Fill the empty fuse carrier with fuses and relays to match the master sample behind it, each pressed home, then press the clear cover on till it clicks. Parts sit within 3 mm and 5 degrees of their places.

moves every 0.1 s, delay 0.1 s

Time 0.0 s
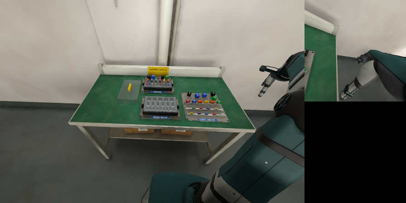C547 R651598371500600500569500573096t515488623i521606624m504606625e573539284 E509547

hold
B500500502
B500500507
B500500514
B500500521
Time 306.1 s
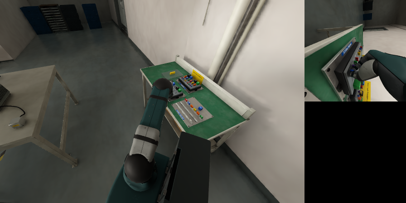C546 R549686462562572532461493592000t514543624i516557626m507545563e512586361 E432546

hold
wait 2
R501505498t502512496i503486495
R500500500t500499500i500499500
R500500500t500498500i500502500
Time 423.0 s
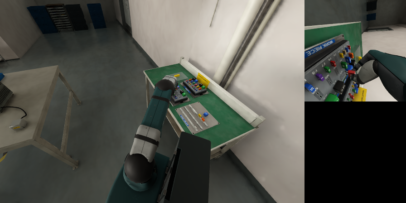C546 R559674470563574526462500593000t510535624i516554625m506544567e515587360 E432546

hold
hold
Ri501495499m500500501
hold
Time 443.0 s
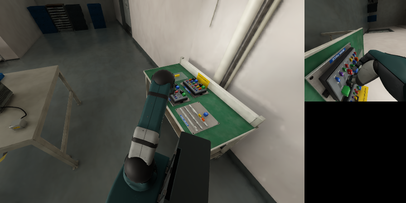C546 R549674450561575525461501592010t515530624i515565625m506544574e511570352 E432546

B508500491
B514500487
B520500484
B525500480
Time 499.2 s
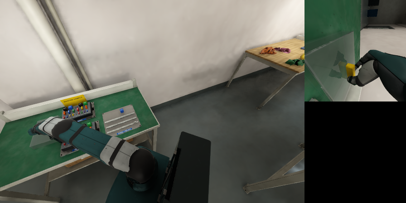C546 R294685364470567568408500460011t515528625i515565626m507543574e408606314 E432546

Ri501493500
Rt500505500i501493500
Rt500502499i500496499
Rt501508498i502491497m500500498
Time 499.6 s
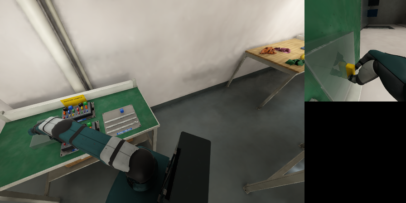C546 R294685364470567568408500460005t515531625i516559627m507543574e408606314 E432546

Rt501513495i502486494m500500497
Rt502516495i503485494
Rt502516495i503484494m500500497
Rm500500497
Rt501516495m500500497
Rm500500497
hold
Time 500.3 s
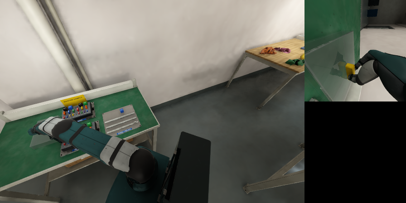C546 R294685364470567568408500460003t516532624i517558626m507544568e408606314 E432546

Rm500500497
hold
R501501499m500500497
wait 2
Rt502515495m500501498
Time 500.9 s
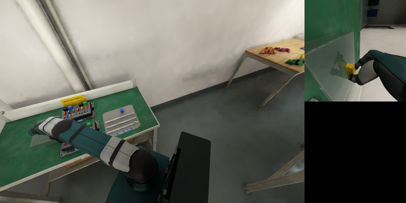C546 R294685364470567568408500460003t515532624i517558626m507544564e408606314 E432546

hold
R500496500
R500487500
R500472500
R500458500
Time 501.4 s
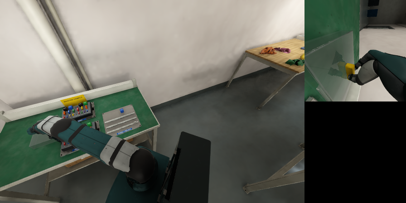C546 R295679364470567568408500460004t516533624i517558626m507545563e409601314 E432546

R500453500
R500457500500500499500
R500470501
R500486501
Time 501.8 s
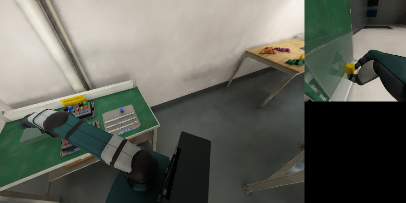C546 R294662364470567568409500460004t516533624i517558626m507545563e411590313 E432546

hold
hold
hold
B500500502
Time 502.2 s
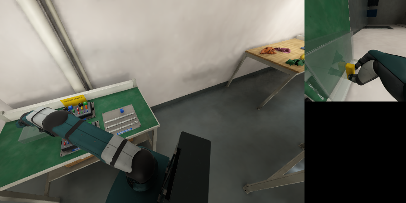C546 R294661364470567568408501460004t516533624i517558626m507545563e412590313 E432546

B500500506
B500500513
B500500520
R500499499 B500500527
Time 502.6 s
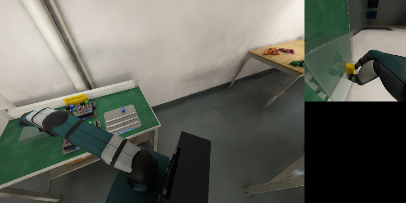C546 R294661364470567568408501460004t516533624i517558626m507545563e412590313 E432546

R500499499 B500500533
B500500538
R500499499 B500500544
B500500550
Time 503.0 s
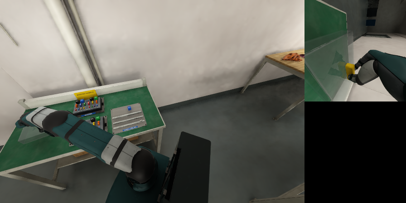C546 R294661364470567568409500460004t516533624i517558626m507545563e412590313 E432546

B500500555
R501499499 B501500560
B501500564
B501500569
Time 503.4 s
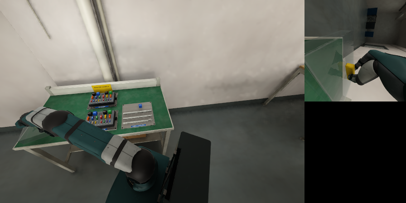C546 R294661363470567568409500460004t516533624i517558626m507545563e412589313 E432546

R500500499 B501500573
B501500576
B501500578
R500499499 B501500580
